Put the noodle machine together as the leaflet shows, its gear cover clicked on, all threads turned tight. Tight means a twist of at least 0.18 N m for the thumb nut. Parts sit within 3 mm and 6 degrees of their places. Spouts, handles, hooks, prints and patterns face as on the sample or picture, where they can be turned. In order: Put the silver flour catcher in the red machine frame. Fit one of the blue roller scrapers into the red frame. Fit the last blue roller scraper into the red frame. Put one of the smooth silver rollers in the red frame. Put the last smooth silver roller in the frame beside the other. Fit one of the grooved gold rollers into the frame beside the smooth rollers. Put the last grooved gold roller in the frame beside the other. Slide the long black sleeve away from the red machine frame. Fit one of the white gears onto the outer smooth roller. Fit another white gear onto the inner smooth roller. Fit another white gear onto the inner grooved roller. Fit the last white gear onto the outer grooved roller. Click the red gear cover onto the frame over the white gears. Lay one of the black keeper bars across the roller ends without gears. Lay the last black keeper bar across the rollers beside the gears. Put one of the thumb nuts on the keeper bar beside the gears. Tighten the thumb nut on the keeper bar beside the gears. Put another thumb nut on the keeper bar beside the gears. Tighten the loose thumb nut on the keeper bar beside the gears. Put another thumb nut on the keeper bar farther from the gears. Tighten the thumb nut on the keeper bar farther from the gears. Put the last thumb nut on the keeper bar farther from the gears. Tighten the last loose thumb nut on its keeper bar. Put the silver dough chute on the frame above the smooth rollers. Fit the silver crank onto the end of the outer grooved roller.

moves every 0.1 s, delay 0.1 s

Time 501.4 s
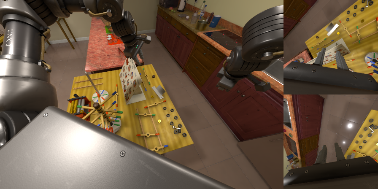C554 R603585326542586527440549437026e613493271 L502583374530592525454537419034e424513349 E522554

L498499499 B500500448
B500500463
R498500501 B500500480
L497500501
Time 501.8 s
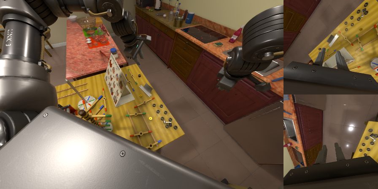C554 R603585326542586528440549437026e612493273 L502582374530592525454537419034e421513347 E522554

R496499502 L496500501
hold
hold
L501500499
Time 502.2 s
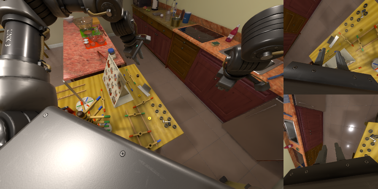C554 R603585326543586527440550437026e612493274 L502583374530592525454537419034e422513346 E522554

hold
hold
hold
R499500500
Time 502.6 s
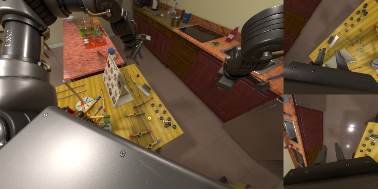C554 R603585327542586527440549437026e611493274 L502583374530592525454537419034e421513347 E522554

hold
hold
L500512501497495500504
L500526503494488500500
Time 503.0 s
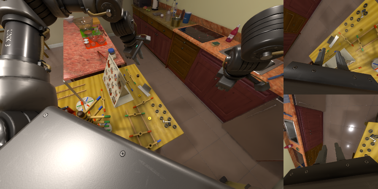C554 R603585326543586527440550437026e612493274 L502583374530592525454537419034e421513347 E522554

L499543505491481500500
L498552507490477500500
L497559507488474500500
L497561507488473500500
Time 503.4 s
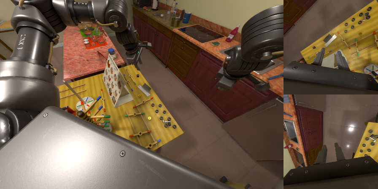C554 R603585326542586527440550437026e612493274 L501599376524595520477526406038e426524352 E522554

L497561507489472501500
L498560507490472502500e520534509
L498560507490472502500e521533507
L498560507491471503500e523537506
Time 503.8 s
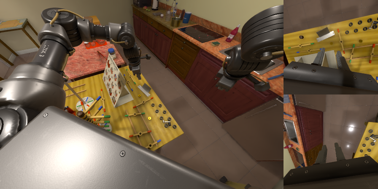C554 R603585326543586527440550437026e612493274 L500623379516598513513511401038e434538355 E522554

L497561506492471503500e523539504
L498560506492471504500e526542502
L497558506493473504500e525539499
L498554505494475504500e525539497
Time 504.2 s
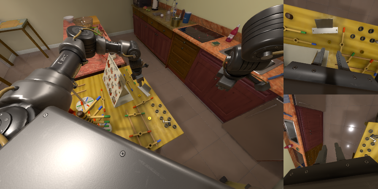C554 R603585326543586527440550437026e612493274 L499646382508600506549501413038e444554356 E522554

L498546504496478504500
L499539502497481504500
L499530501498486503500
L499524500499491502500
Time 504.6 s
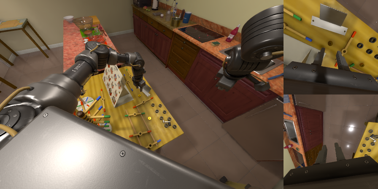C554 R603585326543586527440550437026e612493274 L499664383502600501572500431038e453566354 E522554

L499513500
L500505500500498500500
hold
hold
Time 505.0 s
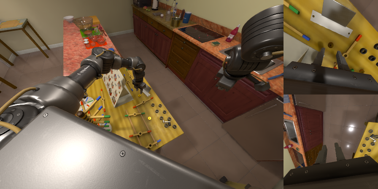C554 R603585326543586527440550437026e612493274 L499669383500600500576500435038e454568354 E522554

hold
L500512500500499500500
L500525500
L499535499500498501500
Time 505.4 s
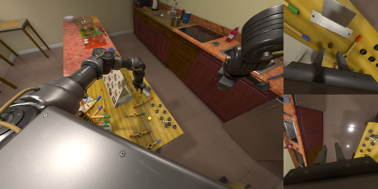C554 R603585326543586527440550437026e612493274 L499673383500600500577500436038e456571353 E522554

L500535500500498500500
L500530500500497500500
L500523500
L500513500
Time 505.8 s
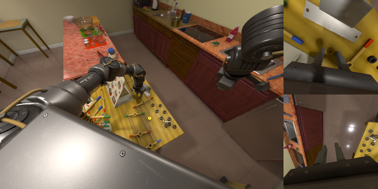C554 R603585326542586527440550437026e612493274 L499685383500600500579500439038e461580349 E522554

hold
hold
hold
L500499500500500500462
hold
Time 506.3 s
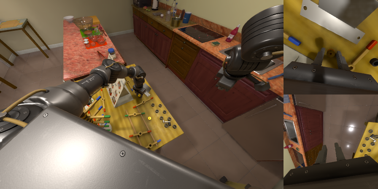C554 R603585326543586527440550437026e612493274 L498686383500600500579500439038e462581349 E522554

hold
hold
L500500500
hold
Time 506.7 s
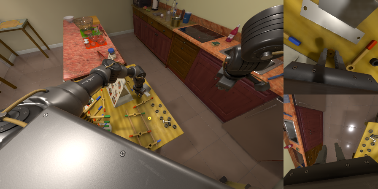C554 R603585326542586527440550437026e612493274 L498686383500600500579500439024e462581349 E522554

L500494500
L500482500500499500500
L501469500501495499500
L501459498502489497500
L501453497503485496500
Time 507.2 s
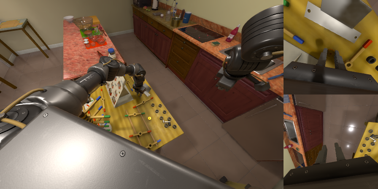C554 R603585326542586527440549437026e612493274 L499679383501600501581500442024e455574352 E522554

L501449496503482495500
L501448496502481495500
L502448496502481494500
L502448495502481494500e476473504
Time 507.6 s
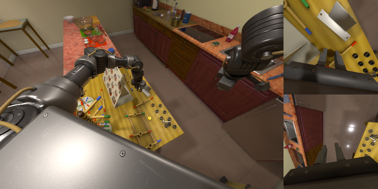C554 R603585326543586527440550437026e612493274 L499659382507600506593496463024e443564355 E522554

L502448494502481494500
L502447494501481494500
L502448495501481493500e483471501
L502449495501481493500e484465500
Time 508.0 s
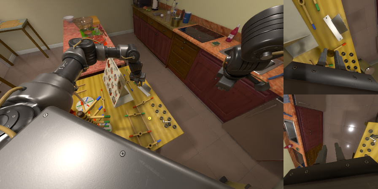C554 R603585326542586527440549437026e612493274 L500641380512599511598490484024e436557356 E522554

L502448495501481493500e484461499
R500499500e500499500 L502448494500482493500e487462497
L502448495500482492500e488460495
L501450494499482492500e488462493
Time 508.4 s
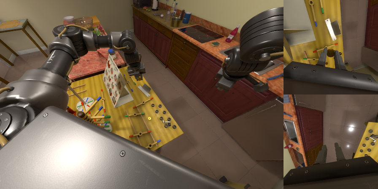C554 R603586327543586527440550437026e612494274 L500619378519597517597479511024e428540355 E522554

L502446495499482492500e488460492
L501450494499483492500e490461490
L502452495499483492500e491465490
L501458495499485493500e492468489
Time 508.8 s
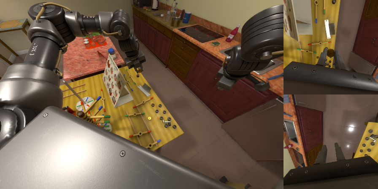C554 R603585327543586527440550437026e612494274 L501599376525594522589469534024e424524351 E522554

L501464496499488494500e493474490
L501471497499490495500
L501476498499492496500
L501484499499495497500
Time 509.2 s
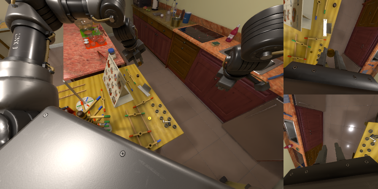C554 R603585327542586527440549437026e612493274 L501587374529593524580463547024e422517348 E522554

L500492499
L500498500
hold
hold
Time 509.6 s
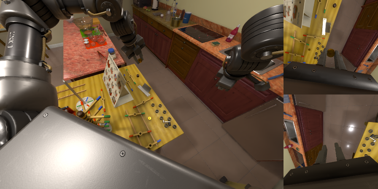C554 R603585327543586527440550437026e612493274 L501583374530592525577461550024e421515347 E522554

hold
B500500501
B500500508
B500500523
L499500500500499500500 B500500540
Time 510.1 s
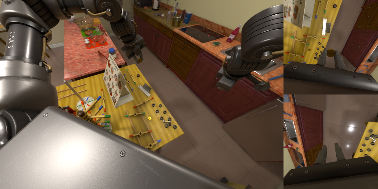C554 R603585327542586527440549437026e612493273 L501583374530592525577461550024e422515348 E522554

R497499501 L496500500 B500500555
R495499502 B500500565
B500500572
L498499500 B500500573
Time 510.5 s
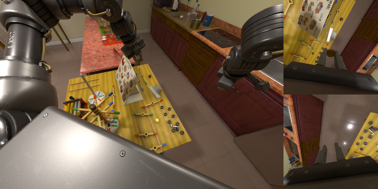C554 R603585327542586527440549437026e613493271 L501583374529592525577462551024e424515349 E522554

L500499499 B500500571
B500500565
B500500554
B500500541
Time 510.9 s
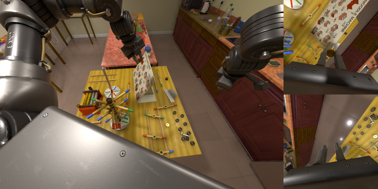C554 R603585327543586527440550437026e613493272 L501583374530592525577461551024e423515349 E522554

L502500500 B500500525
R502500499
R504500498 L504499499
hold
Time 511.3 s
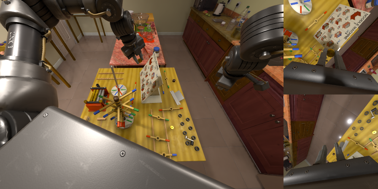C554 R603585327543586527440550437026e612493274 L501583374530592525577461551023e421515347 E522554

hold
L500500500
hold
hold
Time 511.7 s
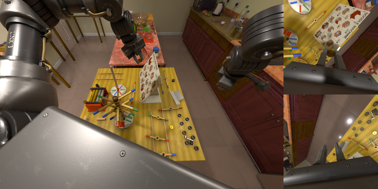C554 R603585327542586527440550437026e612493274 L502583374529592525577461551023e421515348 E522554

hold
hold
L494506498497493499500
L485514498494486498500
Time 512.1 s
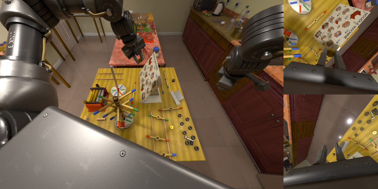C554 R603585327542586527440550437026e612493274 L501583374529592525575462553023e421516348 E522554

L474523497491478497500
L468527497490473496500
L464531496488470496500
L464532496488468496500
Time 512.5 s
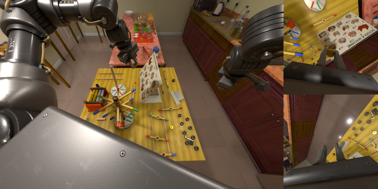C554 R603585327542586527440550437026e612493274 L490593373526594522551467580023e413523347 E522554

L465532495488468497500
L465531496489467497500e478518494
L463532497489466498500e477517493
L463531498490467498500e477517492
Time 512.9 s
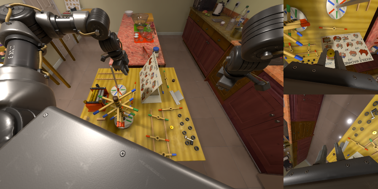C554 R603585327542586527440549437026e612493274 L476606372521596518510480597023e403530345 E522554

L463531499490467498500e477517491
L462531500490466498500
L463530503491466499500
L462530504492466500500
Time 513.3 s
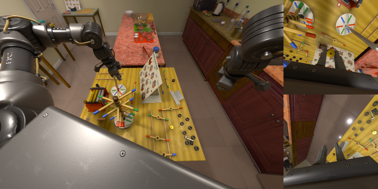C554 R603585327543586527440550437026e612493274 L462617372516598513466493594023e395537342 E522554

L462529507492466500500
L462528509492466500500
L462526512493466500500
L462525514494466501500
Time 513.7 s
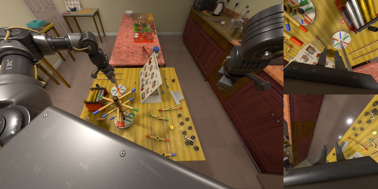C554 R603585327542586527440550437026e612493274 L449627375512599509432501573023e391542339 E522554

L463524516494466501500
L463524518494466501500e498508499
L465523520495466502500
L466524520496466503500
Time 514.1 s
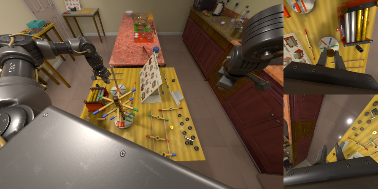C554 R603585327543586527440550437026e612493274 L433638382507600505405505529023e389547338 E522554

L469526518496468503500
L472527515497470502500
L479527512497473502500
L485525508498478502500
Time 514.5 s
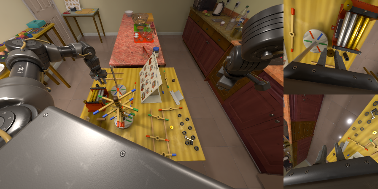C554 R603585327543586527440550437026e612493274 L422648388502600501401502488023e392553340 E522554

L493523504499485502500
L497520501500491501500
L500513500500495501500
hold
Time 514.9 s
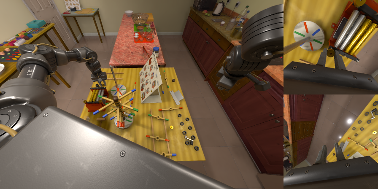C554 R603585327542586527440550437026e612493274 L420656390500600500404500473023e395558342 E522554

L500500500500500500500
hold
hold
L500500499
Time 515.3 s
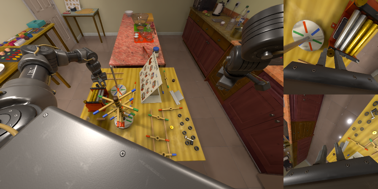C554 R603585327543586527440550437026e612493274 L420657390500600500404500473023e395558342 E522554

L500503499
L499505499
L499506499
L500506499
L500506499
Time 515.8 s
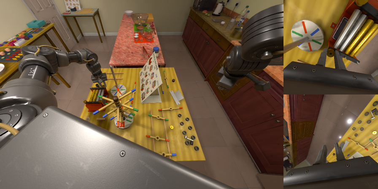C554 R603585327543586527440550437026e612493274 L419658389500600500404500473023e395559342 E522554

L500506500
hold
hold
hold
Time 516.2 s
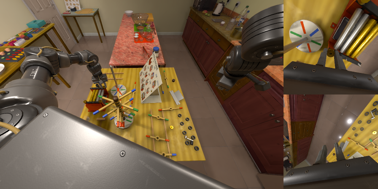C554 R603585327542586527440550437026e612493274 L419660389500600500404500473023e396560342 E522554

hold
L500500500500523500504e503493503
L500500500500546500500
L500500499500560500500
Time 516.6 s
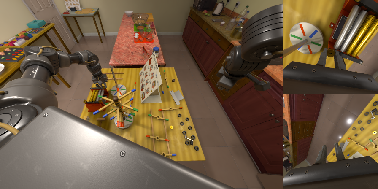C554 R603585327543586527440550437026e612493274 L419661389500600500401500490023e396560342 E522554

L500500499500561500500
L500500499500561500500e504490504
L500500499500562500500
L500500499500562500500
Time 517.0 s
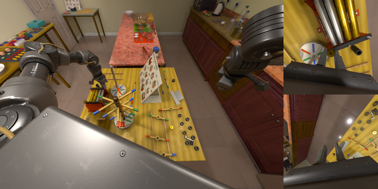C554 R603585327543586527440550437026e612493274 L419660389500600500432500573023e398555344 E522554

L500500499500561500500e501498501
L500500499500561500500e499501499
L500500499500561500500
L500500499500562500500e500501500
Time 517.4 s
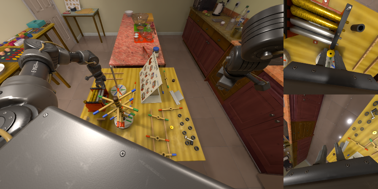C554 R603585327543586527440550437026e612493274 L420660389500600500506500600023e398554344 E522554

L500500499500562500500
L500501499500561500500e499501498
L500501499500561500500e499503499
L500501499500561500500
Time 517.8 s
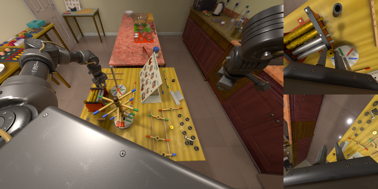C554 R603585327542586527440549437026e612493274 L419661389500600500577500564023e398554344 E522554

L500501499500562500500e500501500
L500501499500562500500
L500501499500562500500e499503500
L500501499500561500500
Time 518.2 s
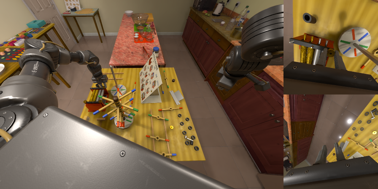C554 R603585327542586527440550437026e612493274 L419661390500600500599500487023e399554344 E522554

L500501499500562499500e499501500
L500501499500562500500e500500500
L500501499500557500500e498503498
L500501499500538500500
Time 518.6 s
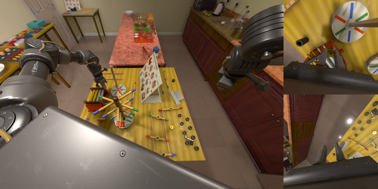C554 R603585327542586527440550437026e612493274 L419660390500600500559500419023e398554344 E522554

L500501499500517500500
hold
hold
L500500500500500500500
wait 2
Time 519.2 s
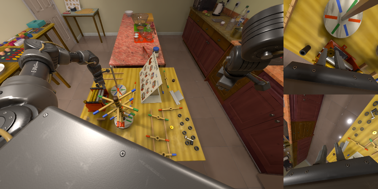C554 R603585327543586527440550437026e612493274 L420661390500600500546500411023e398554344 E522554

hold
L500500500500478500510
L500501499500456500500
L500501500500442500500
L500500500500441499500
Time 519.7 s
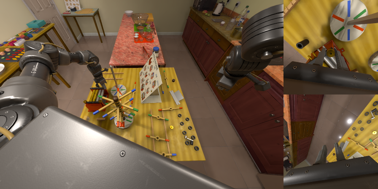C554 R603585327542586527440550437026e612493274 L419661389500600500574500433033e398556344 E522554

L500499500500441499500
L500500499500441500500
L500500499500440500500
L500500500500441500500e499506499
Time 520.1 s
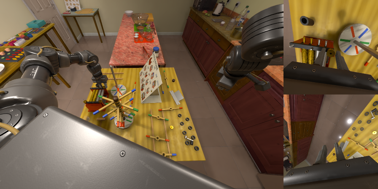C554 R603585327543586527440550437026e612493274 L420661389500600500600500506033e396560342 E522554

L500500500500441500500
L500500500500441500500
L500500500500440500500
L500499500500441500500
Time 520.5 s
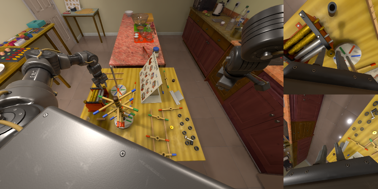C554 R603585327542586527440550437026e612493274 L419661389500600501559500581033e395563341 E522554

L500500500499440500500
L500500500500440500500
L501500500500441500500e500505499
L500500499500441500500
